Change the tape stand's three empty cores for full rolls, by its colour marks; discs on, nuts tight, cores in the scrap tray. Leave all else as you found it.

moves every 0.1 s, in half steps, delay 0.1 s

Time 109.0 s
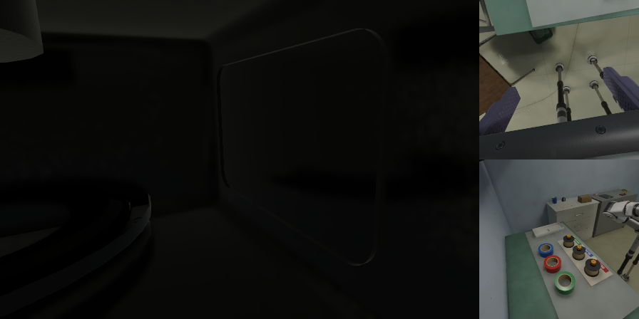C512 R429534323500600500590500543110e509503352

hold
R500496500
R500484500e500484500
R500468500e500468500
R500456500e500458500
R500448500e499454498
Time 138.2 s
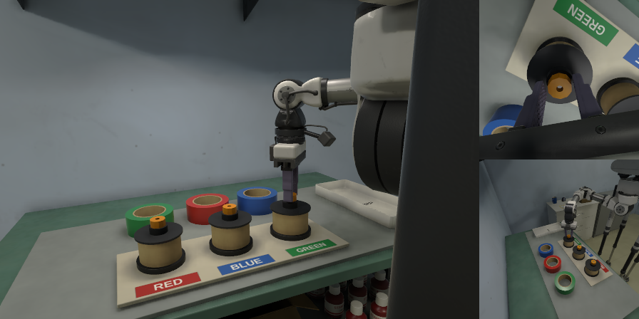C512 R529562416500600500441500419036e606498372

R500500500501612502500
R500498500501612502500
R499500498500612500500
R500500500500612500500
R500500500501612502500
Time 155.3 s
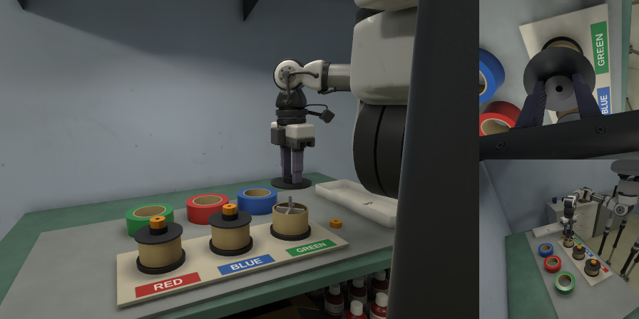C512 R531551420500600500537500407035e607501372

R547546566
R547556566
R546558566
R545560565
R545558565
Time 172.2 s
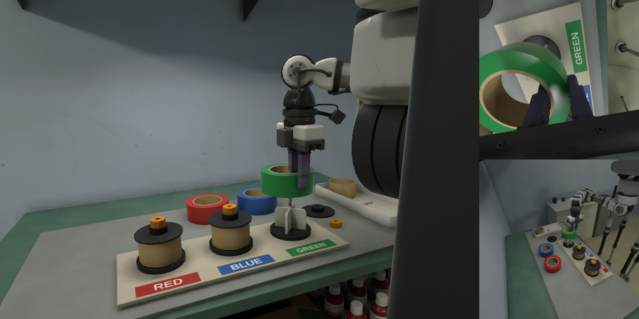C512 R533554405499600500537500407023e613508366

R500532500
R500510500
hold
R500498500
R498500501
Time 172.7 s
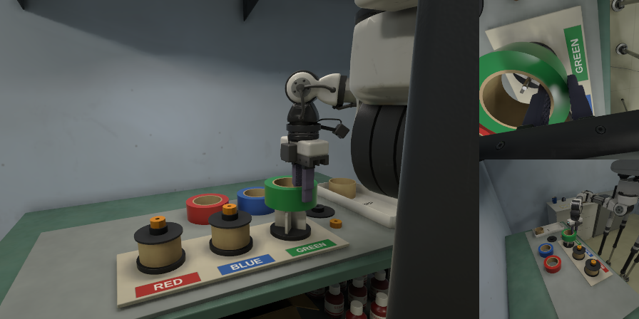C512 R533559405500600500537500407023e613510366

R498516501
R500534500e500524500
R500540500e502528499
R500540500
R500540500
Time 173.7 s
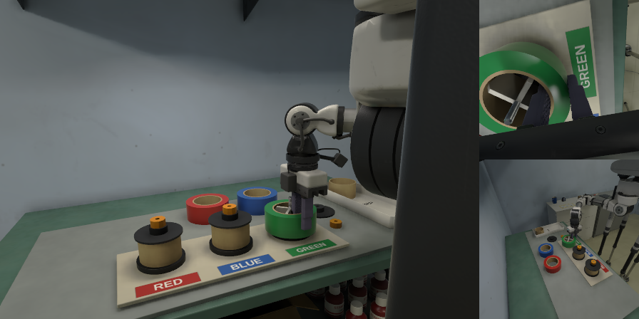C512 R533575405500600500537500407023e614518365

R500500500
hold
hold
hold
hold
hold
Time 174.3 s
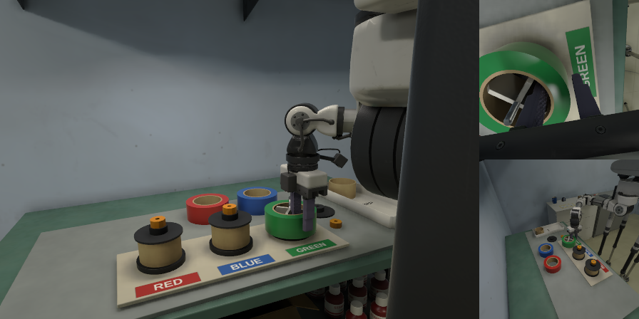C512 R533575405500600500537500407034e614518365

hold
R500474500
R500446500
R500422500
R502414504500500500516
R511426526
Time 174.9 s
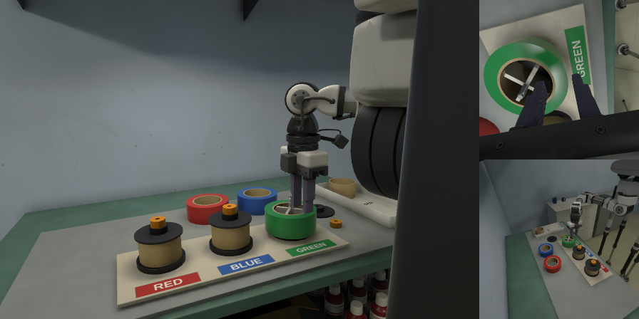C512 R533560405500600500537500407034e613510366

R521452550
R529494568
R534528579
R536544583e493530513
R538546582502500499500
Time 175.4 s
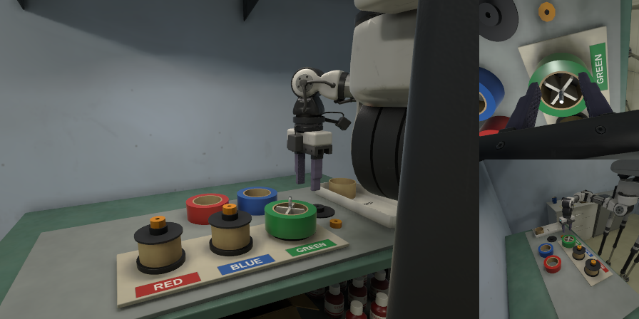C512 R541559423499600499537500407050e611511368

R538546582
R536546583
R536546583
R535546581
R530538568
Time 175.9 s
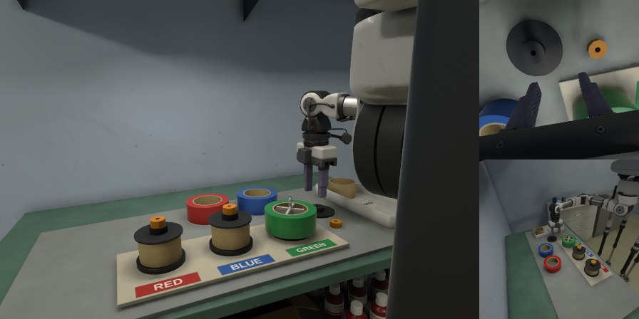C512 R551571445499600499537500407050e606516375

R523528549
R511516526
R505506509
hold
hold
R500514500
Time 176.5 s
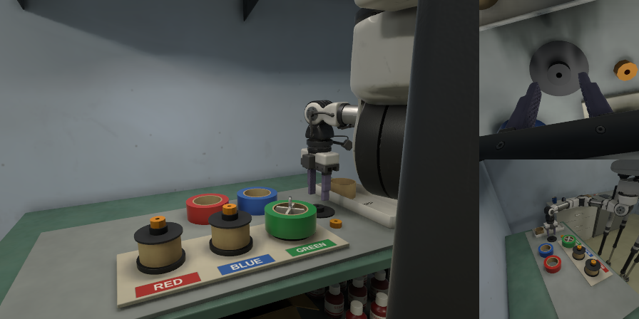C512 R554575452500600500537500407050e604518377

R500528500
R498534501
R498532501
R500528500
R500520500
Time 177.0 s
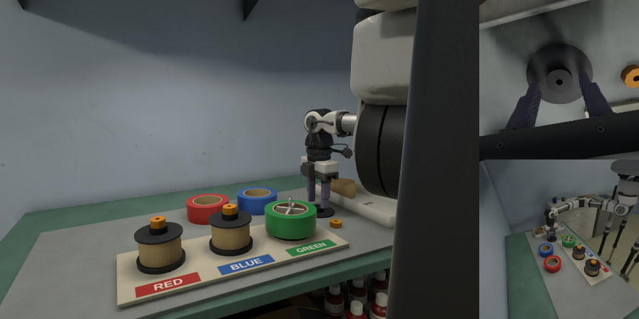C512 R554582452500600500537500407050e603521377

R500510500
hold
hold
R500500500500500500460
R500500500500500500460
R500500500500500500460
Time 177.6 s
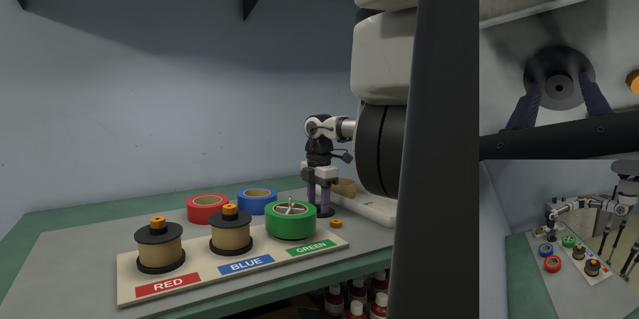C512 R554584452500600500537500407046e603522377

R500500500500500500460
R500500500500500500490
R500500500500500500490
R500500500500500500490
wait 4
R500484500
R499462498
R497434495
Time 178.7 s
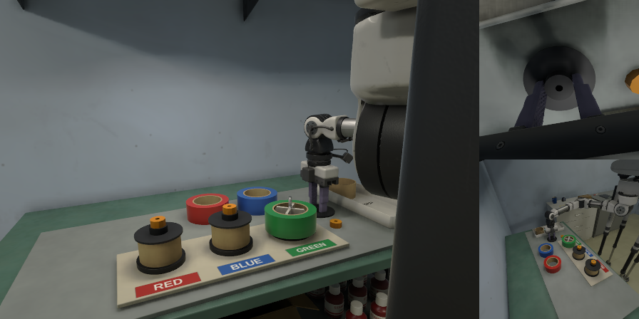C512 R554582452500600500537500407035e604520377

R491416487e505464497
R476420467e508468494
R461436446e509474491
R453452432
R448466426
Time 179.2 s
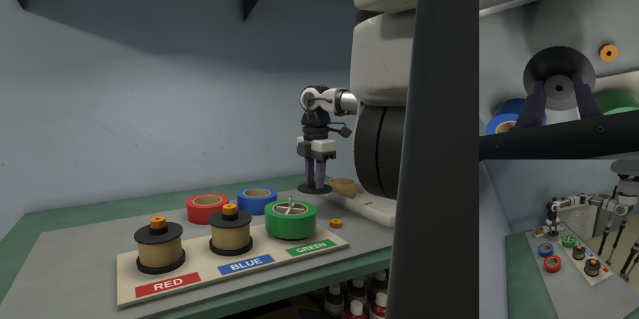C512 R548563443500600501537501407035e606512374

R447470424
R445472425
R444474423
R445480425
R460502444
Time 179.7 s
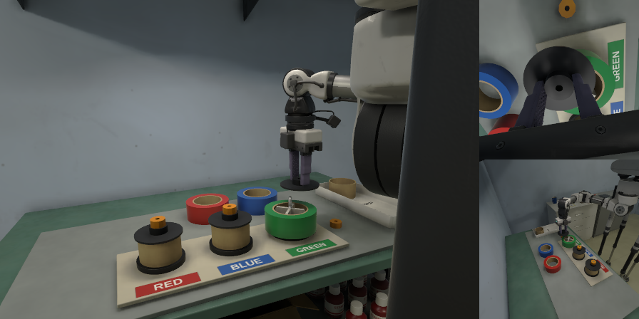C512 R533555423500600501537501407035e607508373

R475522465
R489520483
hold
hold
hold
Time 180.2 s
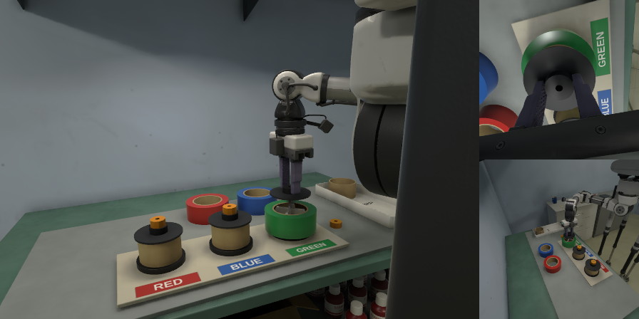C512 R528557416500600500537500407035e607509374

R499504503
R499508503
R500510500
R500510500
R500512500
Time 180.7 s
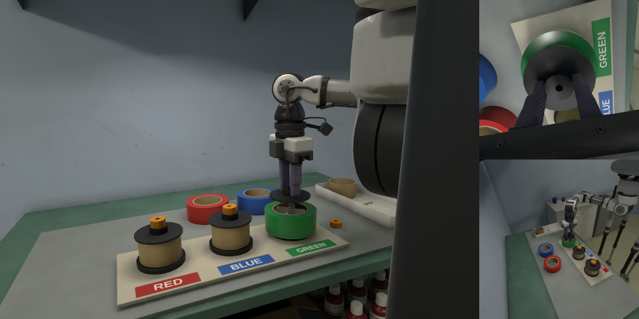C512 R528559416500600500537500407035e607510374

R500512500
R500512500
R500510500
R500510500
R500512500
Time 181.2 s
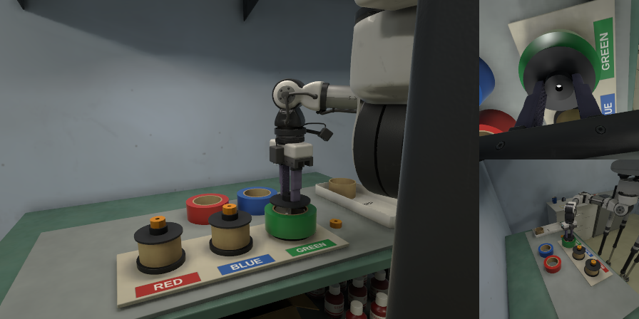C512 R528563416500600500537500407035e607511374

R500512500
R500510500
R500510500
R500512500
R500510500
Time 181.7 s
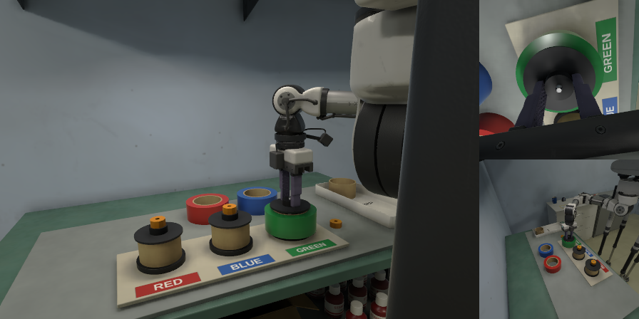C512 R528566416500600500537500407035e607513373

R500506500
R500502500500500500515
hold
hold
hold
hold
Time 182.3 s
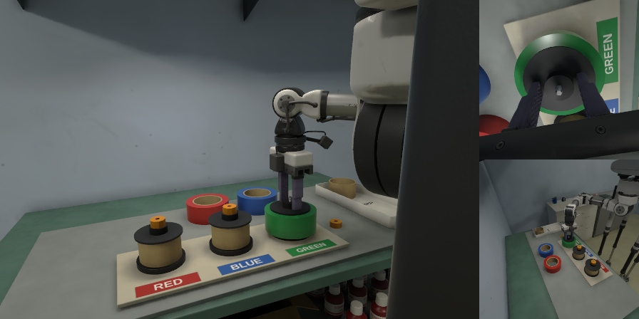C512 R528567416500600500537500407050e607513373

hold
R502476499
R505454502500494500500
R525446510500462500500e510482488
R550456519499426498494e519494479
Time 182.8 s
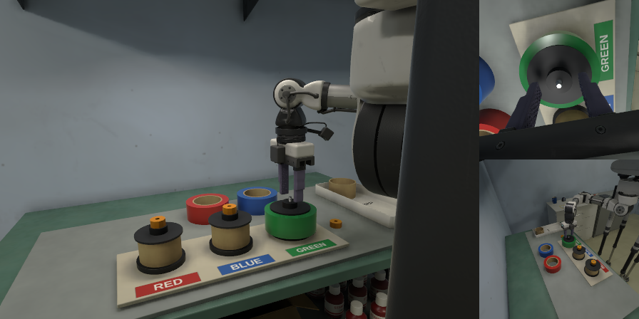C512 R531559417500600500548500412050e608510372

R569486525499410498500
R580516528500408500500
R584530531500408500500
R580536528501408497500
R567550524501408497500
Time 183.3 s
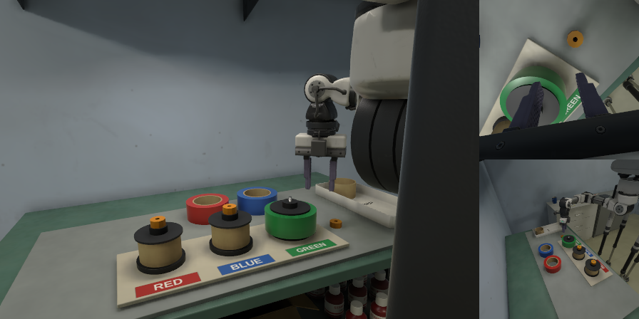C512 R551562424500600500598500478044e616514363

R553564520499410498500e513538477
R531564511500426500500
R511552503502448499500
R503528501502472499500
hold
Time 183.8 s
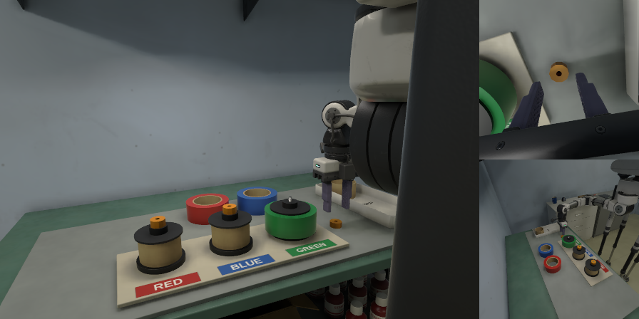C512 R559576427500600500593500536044e618522359

hold
R500500500499500498500
hold
R500502500500500500500
R498514501
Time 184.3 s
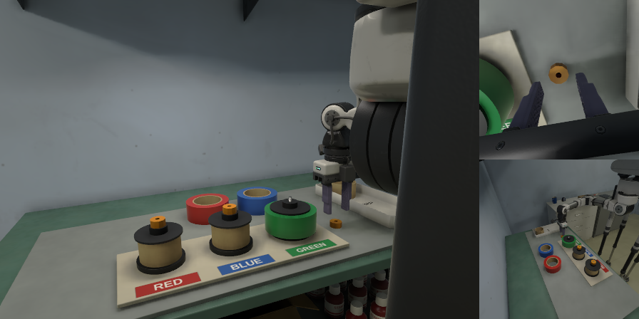C512 R559576427500600500593500536044e617522359

R498528501
R500534500
R500532500
R500528500
R500520500
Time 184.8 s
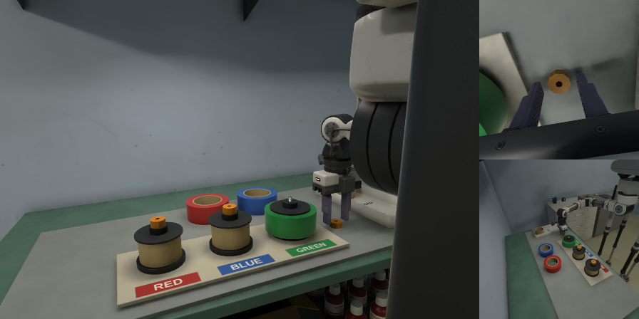C512 R559584427500600500593500536044e617525359

R500510500
hold
R500500500
R500500500500500500460
R500500500500500500460
R500500500500500500460
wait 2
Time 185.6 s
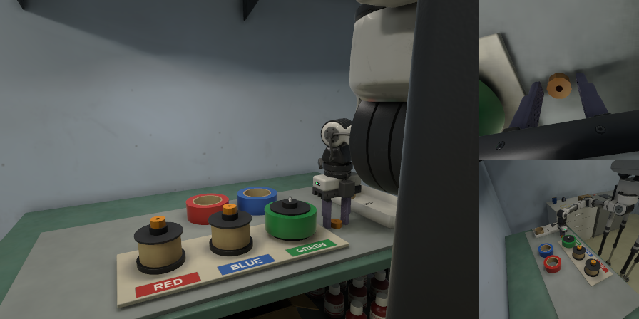C512 R559585427500600500593500536030e617526359

R500500500500500500470
hold
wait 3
R500484500
R497462499500498500500
R492434497500492500500
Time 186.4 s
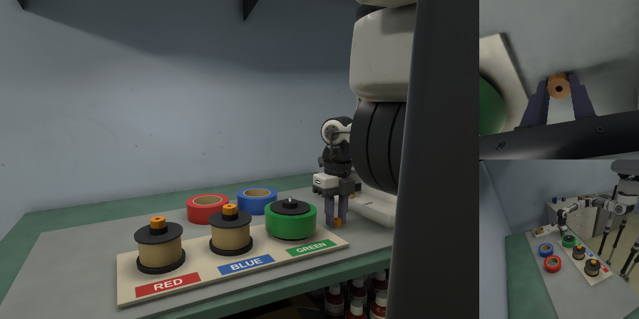C512 R559582427500600500593500537027e617524359

R480416492500484500500e498466510
R459418485500478500500
R439430478500478500500
R427442472500478500500
R419450470498478501500
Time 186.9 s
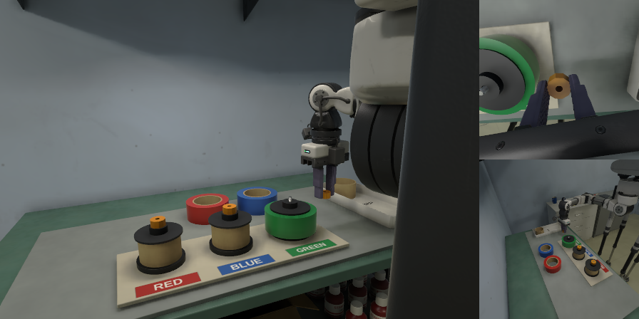C512 R546562423500600501585500553027e614514365

R416456469498478501500
R420466472500480500500
R442498478500484500500
R467526488498488501500
R487524496
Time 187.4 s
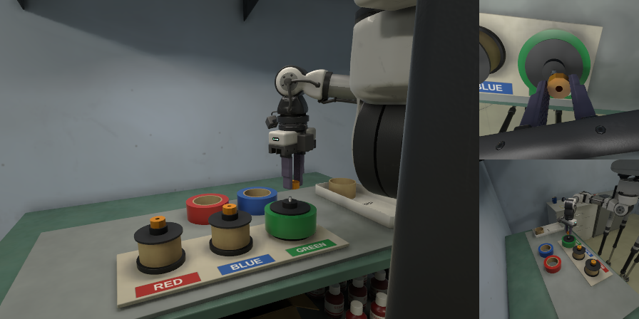C512 R529558416500600500575500567027e607511374

R497508499500498500500
hold
hold
R501510502
R499518503
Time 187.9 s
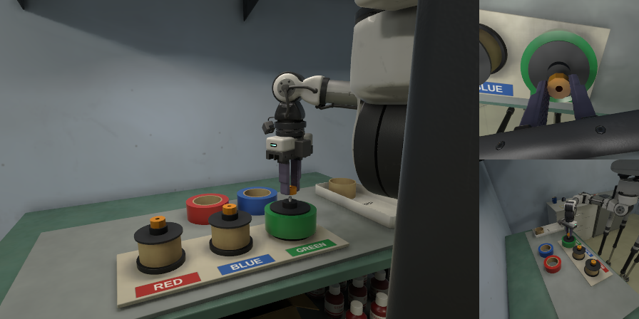C512 R528559416500600500574500567027e607512374

R498518501
R500514500
R500508500
R500504500
hold
hold
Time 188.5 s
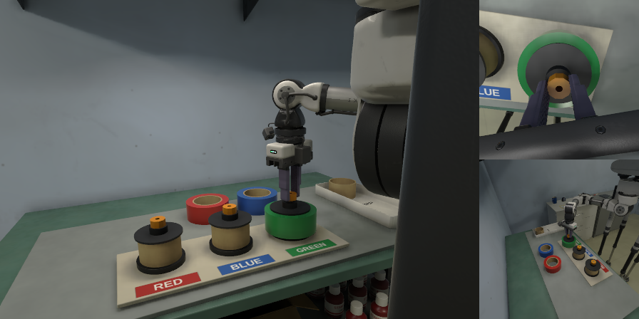C512 R528562416500600500574500567027e607514374

R500504500500546500500
R500504500500594500500e501500502
R500504500501612502500
R500504500501614502500
R500504500500614500500
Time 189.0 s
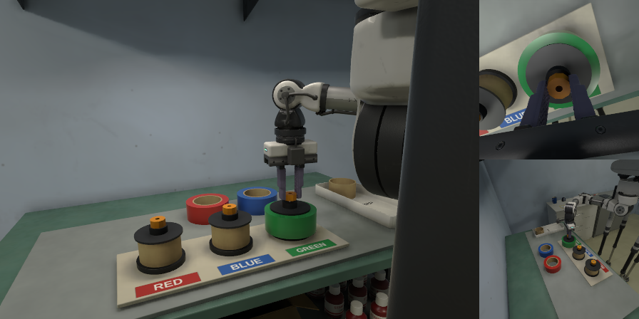C512 R528562416500600500600500498027e607513374

R500504500501614502500e498502501
R500504500501614502500
R500504500501614502500
R500504500501614502500
R500504500501614502500
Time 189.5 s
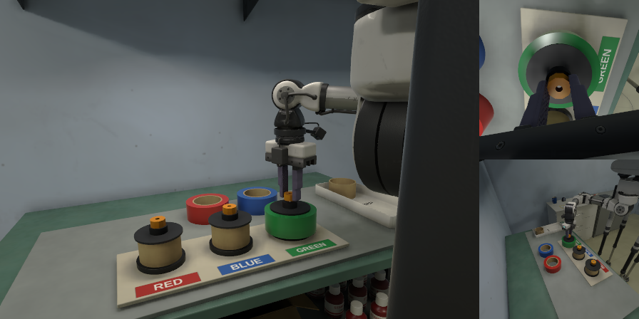C512 R528562416500600500547499412027e607511374

R500504500501614502500
R500504500501612502500
R500504500501612502500
R500504500503614501500e504496495
R500504500503614501500
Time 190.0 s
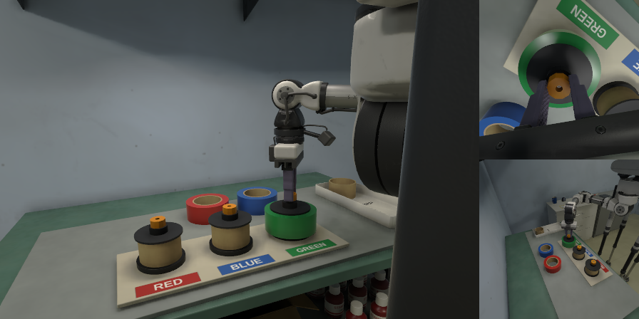C512 R528562416500600499447499415027e607509374

R500504500503614501500
R500504500503614501500
R500504500503614501500e503494496
R500504500503614501500
R500504500500614500500
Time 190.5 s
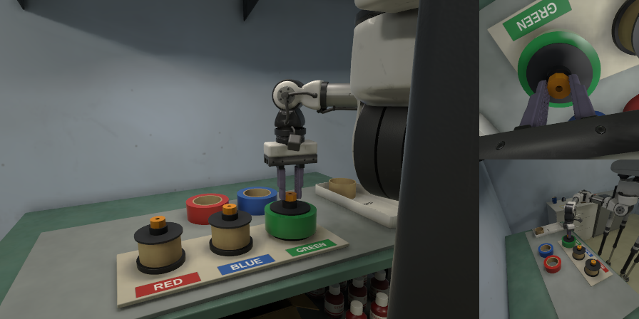C512 R528562416500600500400500505027e607507373

R500504500500614500500e500494500
R500504500500614500500
R500504500500614500500
R500504500500614500500
R500504500501614502500
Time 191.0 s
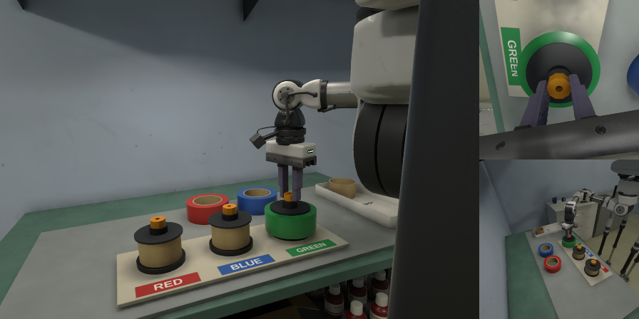C512 R528562416500600500456500590027e607503373

R500504500501606502510e501494497
R500504500500566500509
R500504500500524500500
hold
hold
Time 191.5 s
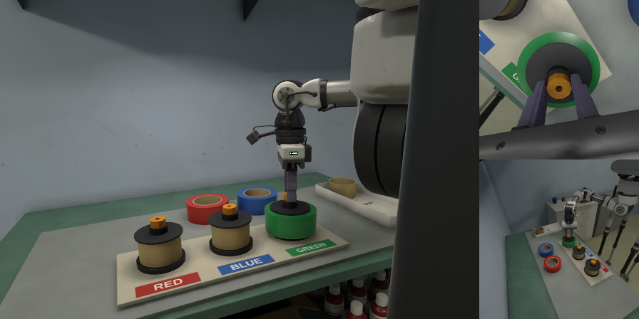C512 R529563416500600499505501600036e607502373

hold
R498500501502492499500
R498500501502454499500
R500500500500412500500
R502498499500392500500
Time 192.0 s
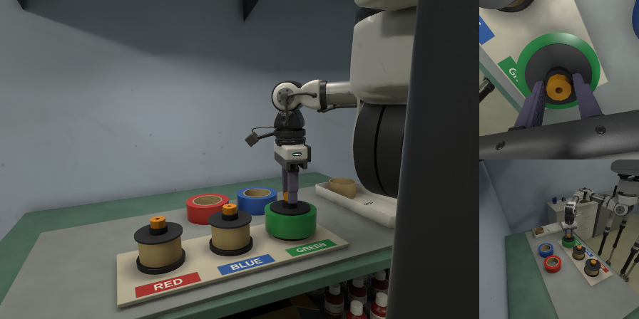C512 R528563416500600500471500596036e607503373

R500498500500388500500
R500500500500388500500e499520503
R500500500499388498500
R500500500499388498500
R500500500500388500500
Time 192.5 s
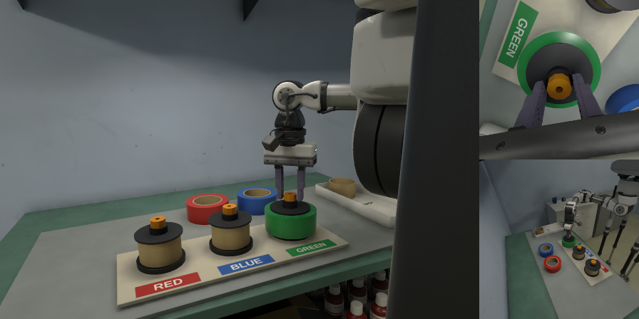C512 R528563416500600500402500522036e607507373

R500500500500388500500
R500500500500386500500
R500500500500386500500
R500500500502388499500e502512499
R500498500502388499500
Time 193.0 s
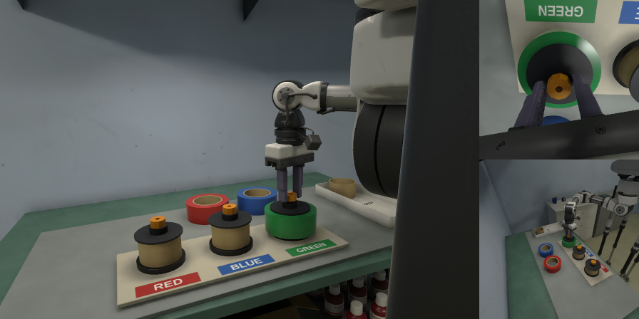C512 R528563416500600500433500426036e607509373

R500500500499388498500
R500500500499388498500
R500500500500388500500
R500500500500388500500e502512499
R500500500500388500500
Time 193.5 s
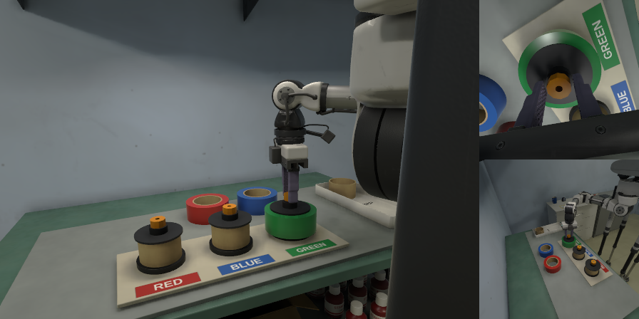C512 R528563416500600500532500405036e607511374

R500500500499388498500
R500498500499388498500
R500500500500388500500
R500500500500388500500
R500500500499388498500
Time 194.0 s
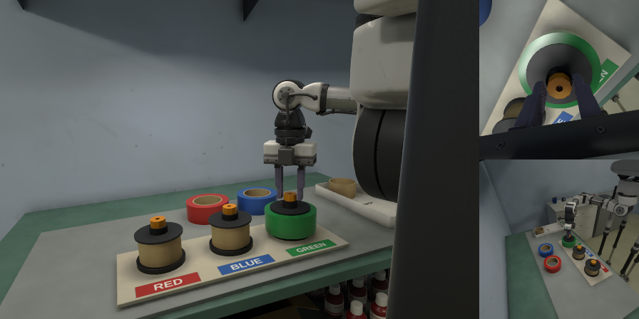C512 R528562416500600500598500481036e607513374

R500500500499388498500
R500500500500388500500e501512502
R500500500500394500464
R500500500500434500500
hold
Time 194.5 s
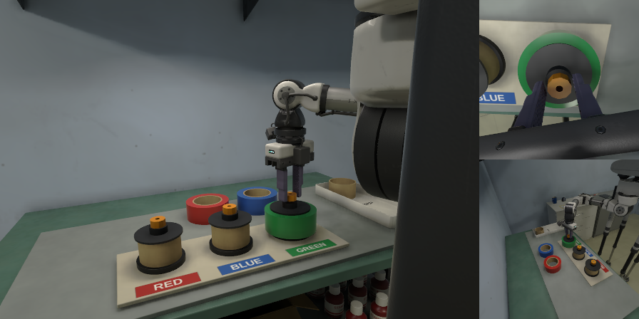C512 R528562416500600500575500566036e607514374

hold
R500500500500500500500
hold
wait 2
R500500500500546500500
R500500500500594500500
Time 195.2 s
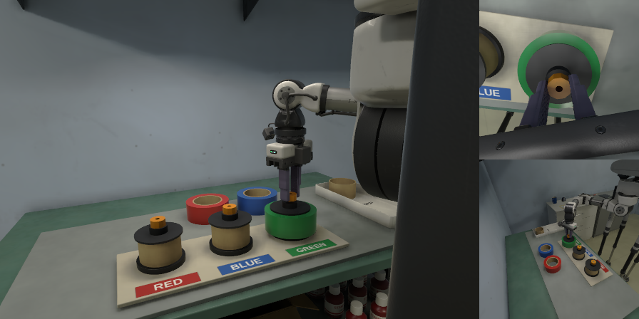C512 R528562416500600500582500557027e607514374

R500500500500610500500
R500500500500612500500
R500500500500612500500
R500500500501612502500e500504500
R500500500501612502500
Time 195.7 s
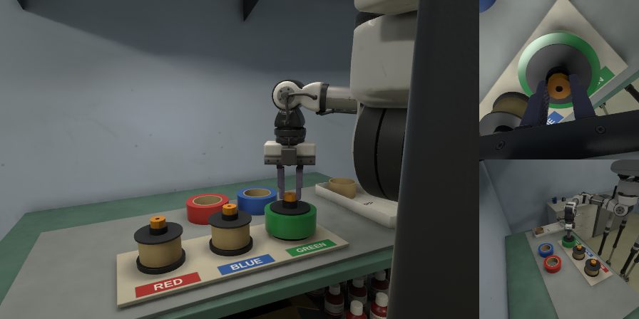C512 R528562416500600500590500457027e607512374

R500500500500614500500
R500500500501614502500
R500500500501612502500
R500500500501612502500
R500500500501612502500
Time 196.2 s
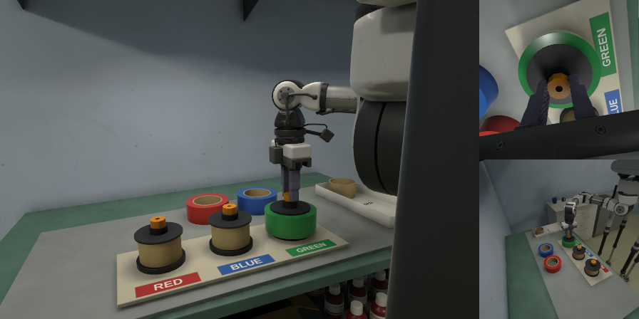C512 R528562416500600499506499400027e607510374

R500500500501612502500e503498496
R498500501501612502500
R498500501503612501500
R500500500503614501500e502494499
R500500500503614501500
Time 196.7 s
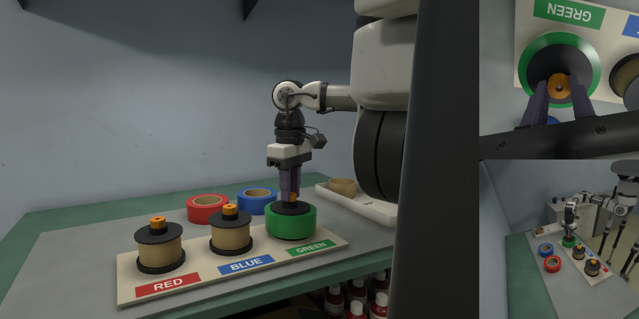C512 R528562416500600499416500446027e607509374

R500500500503612501500
R500500500501612502500
R500500500500612500500
R500500500502612499500
R500500500501612502500
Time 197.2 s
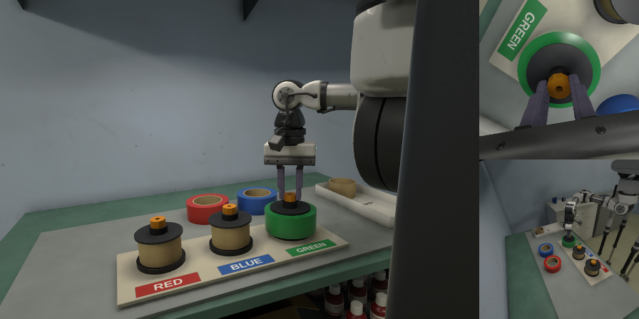C512 R528563416500600499411500546027e607506373

R500500500501612502500
R500500500502612499500
R500500500500612500500
R500500500501606502510
R500500500502566499509
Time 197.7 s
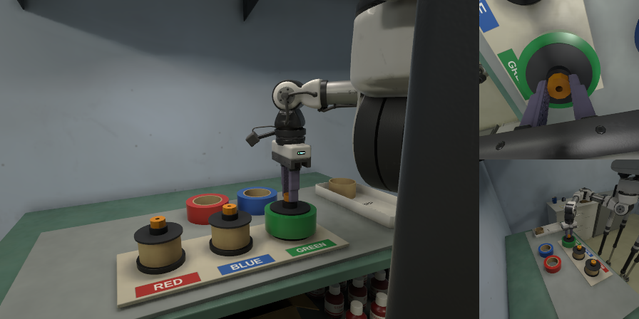C512 R528563416500600500494500600027e607502373

R500500500500524500500
hold
hold
hold
R500500500502492499500e498510501
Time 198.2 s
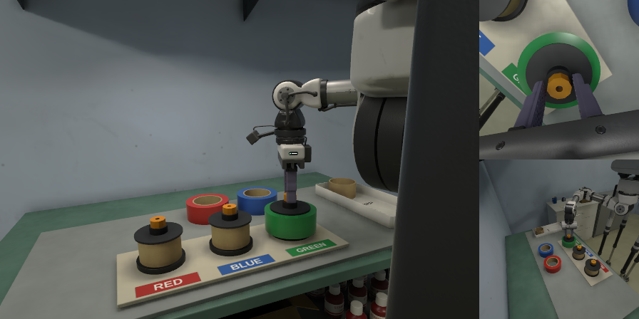C512 R528563416500600500505500600036e607501373

R500500500502452499500
R500500500500410500500
R500498500500392500500
R500500500500388500500
R500500500499388498500
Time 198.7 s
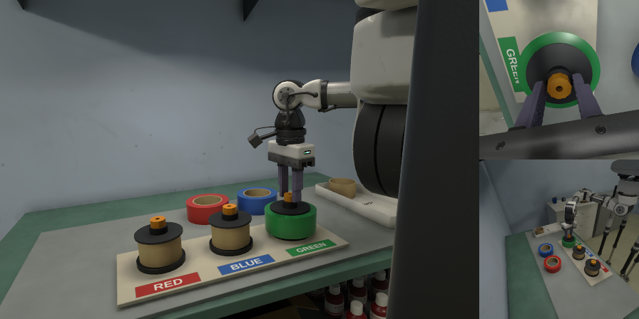C512 R528562416500600500434500575036e607504373

R500500500499388498500
R500500500500388500500e499520503
R500500500500388500500
R500500500502388499500
R500500500502388499500
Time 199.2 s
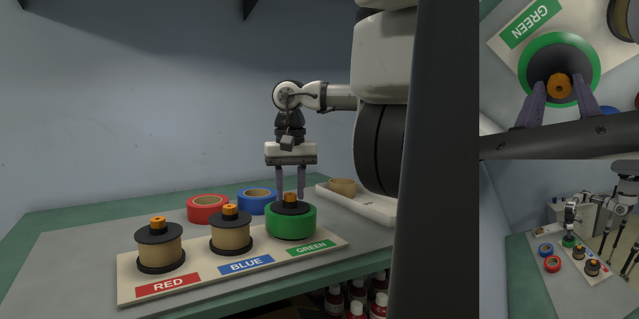C512 R528562416500600500402500480036e607508373

R500500500500388500500
R500500500500388500500
R500500500499388498500
R500500500499386498500e497514504
R500500500500386500500
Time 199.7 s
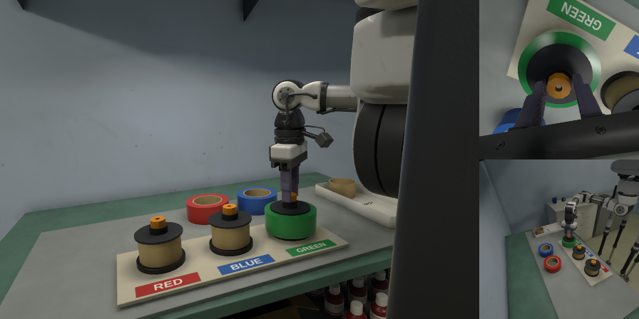C512 R528562416500600500470500405036e607510374

R501500502500388500500
R500498500500388500500
R500500500500388500500
R500500500499388498500
R500500500501388497500
